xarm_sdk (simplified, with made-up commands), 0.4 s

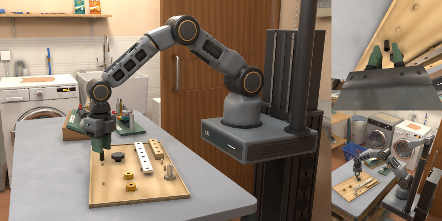R 603 2 55, 0 0 -100, -82 -57 0, 27. Base. Camera 804 1060 439, -36 -90 -24, -93 38 0
arm.set_servo_cartesian([602.5, 1.7, 54.5, -179.9, 0.0, -55.4])
arm.set_gripper_position(248)
base.move(0.0, 0.0, 0.0)

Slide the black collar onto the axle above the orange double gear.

arm.set_servo_cartesian([602.5, 1.4, 37.6, -179.9, 0.0, -55.4])
